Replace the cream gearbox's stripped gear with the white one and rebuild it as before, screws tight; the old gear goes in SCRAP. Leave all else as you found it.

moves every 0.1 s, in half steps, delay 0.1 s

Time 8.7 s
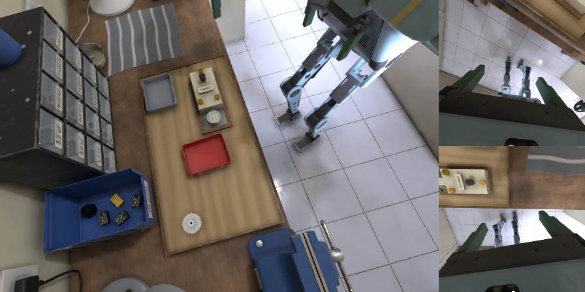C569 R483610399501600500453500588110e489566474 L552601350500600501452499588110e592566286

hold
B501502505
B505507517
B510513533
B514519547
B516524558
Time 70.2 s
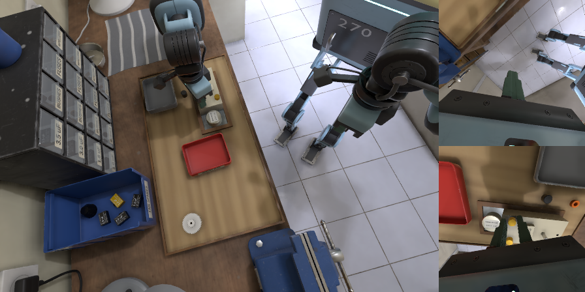C569 R473646341500600500474500596022e470582418 L555614301500600500559500581000e623572265

R500502500500612500500e501494496
R500500500500612500500
R500498500498612499500
R500498500498612499500e501494503
R500500500498614499500
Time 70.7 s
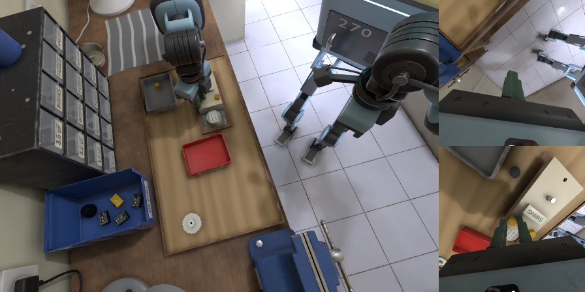C569 R473646341500600500564500577022e470581418 L555614301500600500559500581000e623572265

R498500499498612499500
R500502500499612497500e501494496
R500500500499612497500
R500498500500612500500
R500500500500614500500
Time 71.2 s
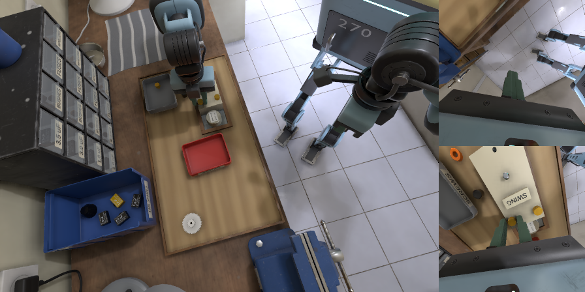C569 R473646341500600500596500471022e470580418 L555614301500600500559500581000e623572265

R500502500500612500500e501492496
R500500500498612499500
R500498500498612499500
R500500500500612500500e499494497
R500500500500612500500
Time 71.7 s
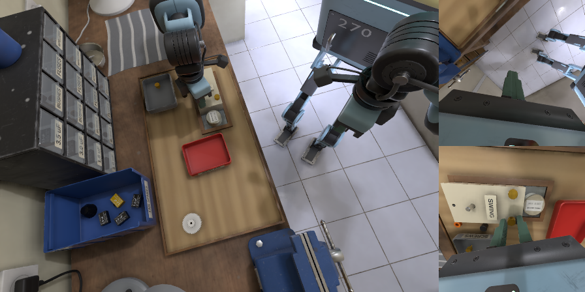C569 R473646341500600500531500405022e471579417 L555614301500600500559500581000e623572265

R500500500498612499500e499494497
R500502500498612499500
R500500500498614499500e501490498
R500500500499614497500 Le498504499
R500498500499610497500e502492497
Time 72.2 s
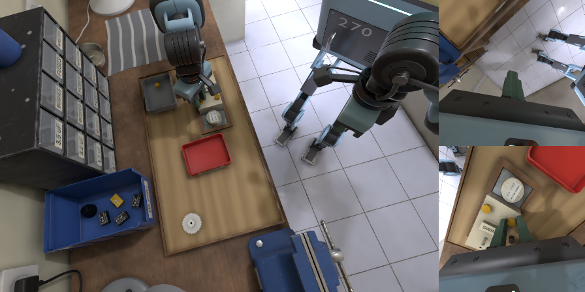C569 R473646341500600500431500428022e471577417 L555613301500600500559500581000e623572265

R502502501501578498500
R501496498499534502500
hold
hold
R498500499500452500490
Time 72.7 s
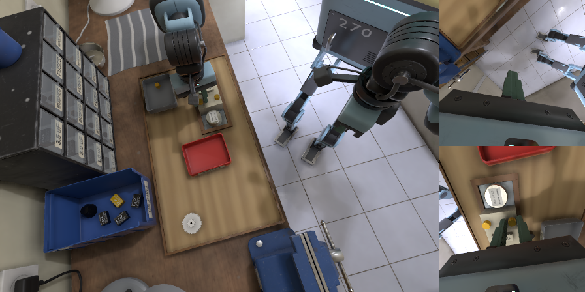C569 R473646341500600500406500466022e471576417 L555614301500600500559500581000e623572264

R498500499502404501500
R499500502502388501500
R497500501502388501496e500504500
R497500501502388501500
R497500501500388500500e500502500
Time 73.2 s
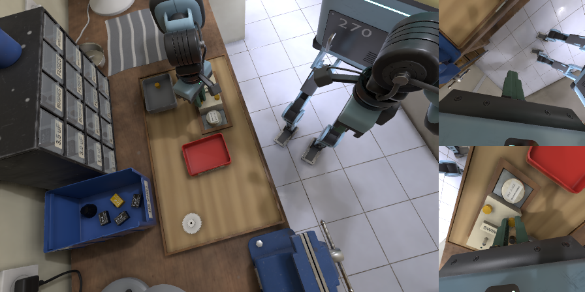C569 R473646341500600501477501403014e471578417 L555614301500600500559500581000e623572264

R498500499499386502500
R498500499499386502500
R497500498501388503500e499502502
R497500498501388503500
R497500498499388502500
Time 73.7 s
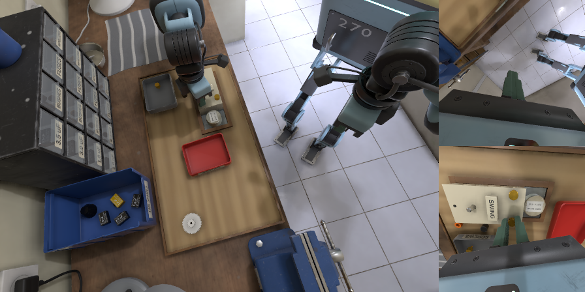C569 R473646342500600500567500426014e470579418 L555614301500600500559500581000e623572265

R497500498500388500500e499504502
R499500497499388502500
R499500497499388502500
R499500497499388502500e500500500
R499500497502386501500
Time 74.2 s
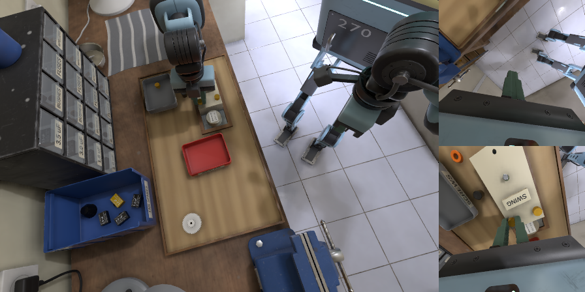C569 R473646342500600500594500533014e470581418 L555614301500600500559500581000e623572265

R499500497502386501500
R499500497499388502500
R501500498499388502500e499502504
R501500498500388500500
R501500498500388500500
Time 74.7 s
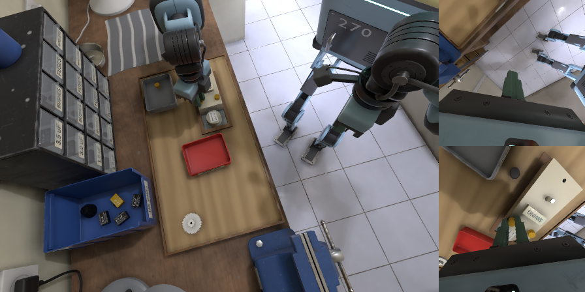C569 R473646342500600500516500599014e470582418 L555614301500600500559500581000e623572264

R501500498500388500500e500500500
R501500498502386501500
R501500498502386501500
R501500498500388500500
R500500500500388500500e500500500
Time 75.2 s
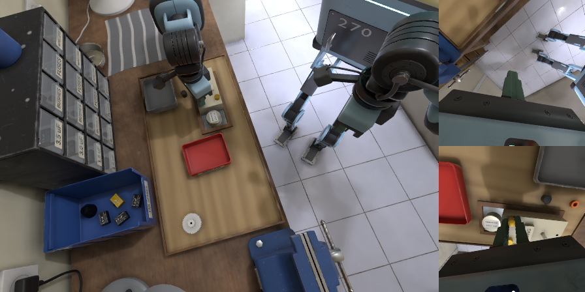C569 R473646341500600500428500569014e470583418 L555614301500600500559500581000e623572265

R500500500500388500500
R500500500500422500500
R500500500499468502500
hold
R500500500500498500500
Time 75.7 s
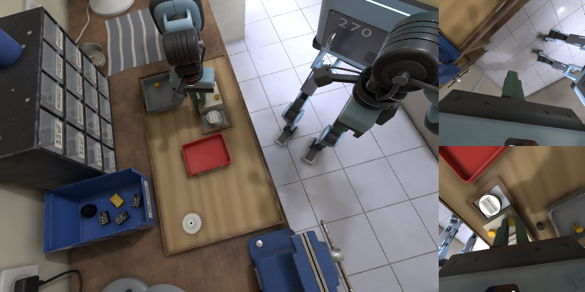C569 R473646341500600500400500509014e470583418 L555614301500600500559500581000e623572264

hold
hold
R500500500500548500510
R500500500500596500507e501494496
R500500500501612498500
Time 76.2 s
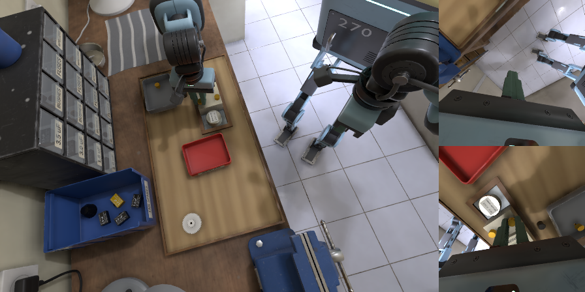C569 R473646341500600500410500543021e470583418 L555614301500600500559500581000e623572264

R500500500499612497500
R500500500498612499500e501496503
R499500502500612500500
R500500500500612500500
R500502500498614499500e501494503
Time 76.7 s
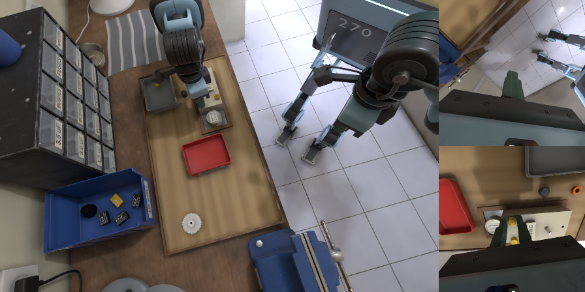C569 R473646341500600500494500600021e470583418 L555614301500600500559500581000e623572265

R500500500498614499500
R500498500498612499500
R500500500500612500500e501494496
R500500500500612500500
R500500500498612499500
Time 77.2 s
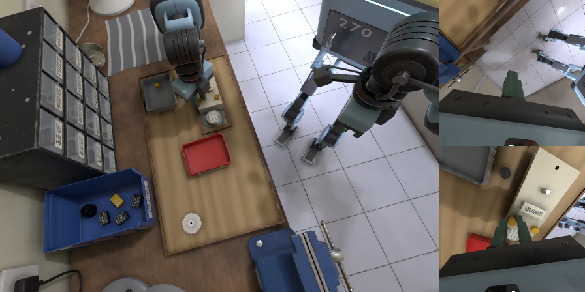C569 R473646341500600500579500562021e470581418 L555614301500600500559500581000e623572264

R500500500498612499500e501494503
R500500500498612499500
R500498500498614499500
R500500500499612497500e501494496
R500500500499612497500
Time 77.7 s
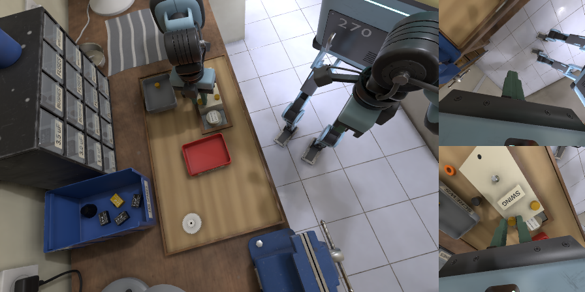C569 R473646342500600500592500461021e470580418 L555614301500600500559500581000e623572264

R500500500500612500500
R500502500500614500500e499494497
R500500500500612500500
R500498500500612500500
R500500500498612499500e499494497
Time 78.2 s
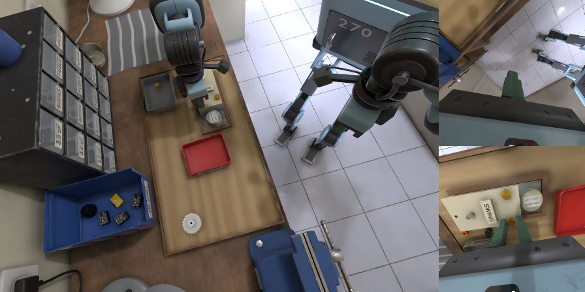C569 R473646341500600500499500400021e471579417 L555614301500600500559500581000e623572264

R500500500498612499500
R500500500498614499500
R500502500499612497500e502492497 Le498502499
R500500500499610497500
R500498500500578500500
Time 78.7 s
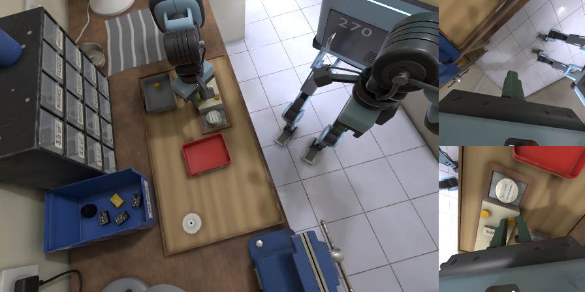C569 R473646341501600500412500452021e471577417 L555614301500600500559500581000e623572264

R500498500500534500500
hold
hold
R500500500502452501490
R500500500502404501500
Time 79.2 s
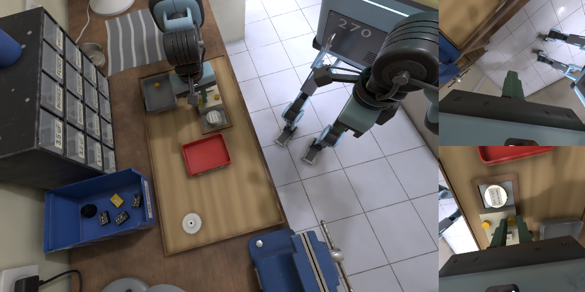C569 R473646341500600500408500462021e471577417 L555614301500600500559500581000e623572265

R498500499499388502500e500502500
R498500499500388500500
R498500499501388503496
R498500499501388503500
R498500499499388502500e499504502
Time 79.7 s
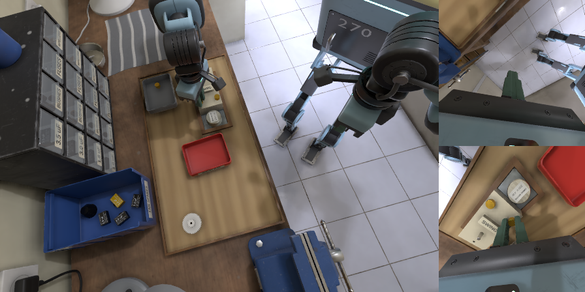C569 R473646342500600501498501400014e471579417 L555614301500600500559500581000e623572265

R498500499500388500500
R498500499500388500500
R498500499499386502500e499500502
R498500499499388502500
R498500499499388502500
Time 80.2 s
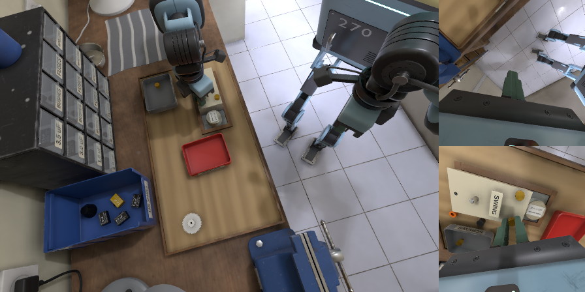C569 R473646342500600500581500442014e470579418 L555614301500600500559500581000e623572265

R499500497501388503500
R499500497501388503500e499502497
R499500497500386500500
R499500497500386500500
R499500497500388500500e500500500
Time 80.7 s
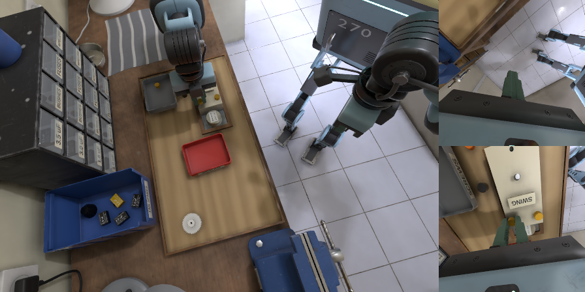C569 R473646342500600500585500553014e470581418 L555614301500600500559500581000e623572265

R499500497499388502500
R501500498499388502500
R501500498502388501500
R501500498502386501500e499502497
R501500498500386500500
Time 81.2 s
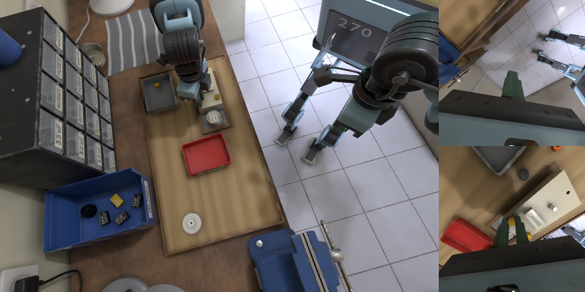C569 R473646342500600500506500600014e470582418 L555614301500600500559500581000e623572264

R501500498500388500500e500500500
R501500498500388500500
R500500500500388500500
R500500500499388502500e500500500
R500500500501388503500
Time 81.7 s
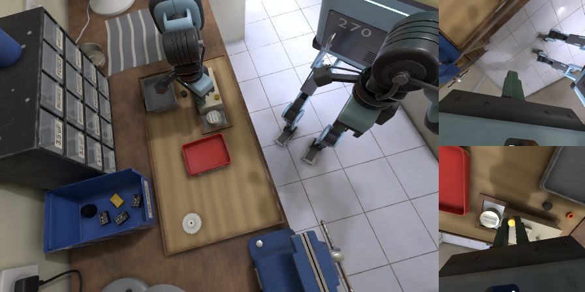C569 R473645341501600500415501553014e470583418 L555614301500600500559500581000e623572265

R500500500502420501500
R500502500500466500500
R500502500500494500500
hold
R500502500500502500510
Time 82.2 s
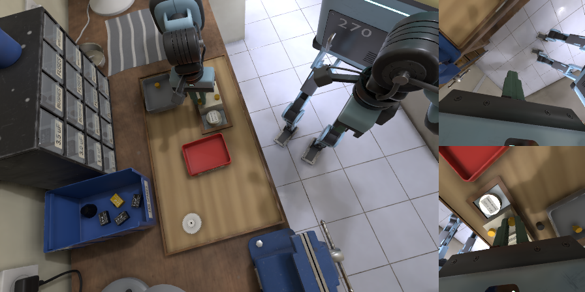C569 R473645341500600500400500509014e470583418 L555614301500600500559500581000e623572265

R500502500500534500508
R500500500500580500500
R500498500500606500500e501494503
R500500500498612499500
R500500500498612499500
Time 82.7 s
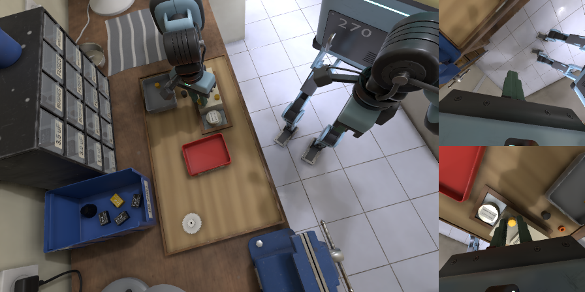C569 R473645341500600500431500573022e470583418 L555614301500600500559500581000e623572265

R500502500499612497500e501494503
R500500500499612497500
R500498500500612500500
R500500500500612500500e501494496
R501500498498612499500
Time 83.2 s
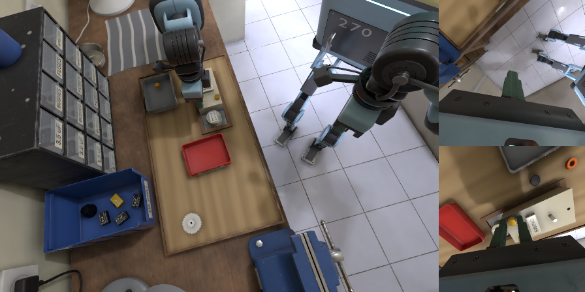C569 R473646341500600500530500595022e470582418 L555614301500600500559500581000e623572265

R500500500498612499500
R499500502498614499500e501492498
R500500500500614500500
R501500498500612500500
R500502500498612499500
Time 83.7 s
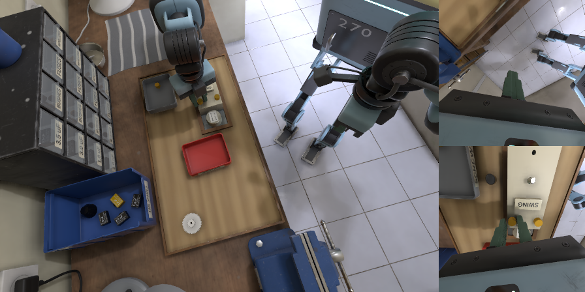C569 R473646341500600500598500519022e470580418 L555614301500600500559500581000e623572265

R499500502498612499500e501492503
R499498502498612499500
R501498498498612499500
R500502500501612498500
R500502500501612498500e499492497
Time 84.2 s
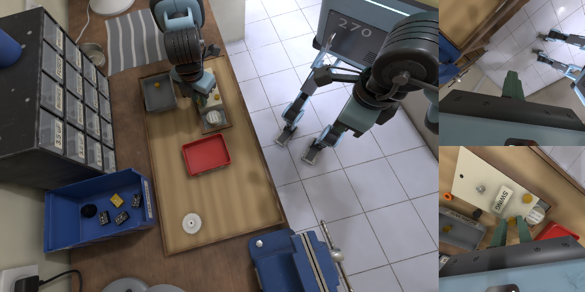C569 R473646341500600500572500430022e470580418 L555614301500600500559500581000e623572265

R500500500498612499500
R500498500498612499500
R500500500500612500500e499494497
R500500500500612500500
R500500500500612500500e502490497 Le498500499
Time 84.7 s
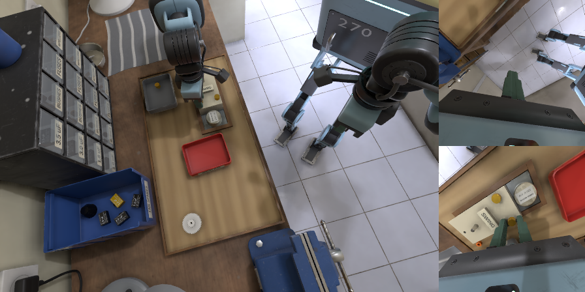C569 R473646341500600500474500404022e471578417 L555614301500600500559500581000e623572265

R500502500499614497500
R501498498498616499500
R500498500500590500500
R500500500500544500500
hold
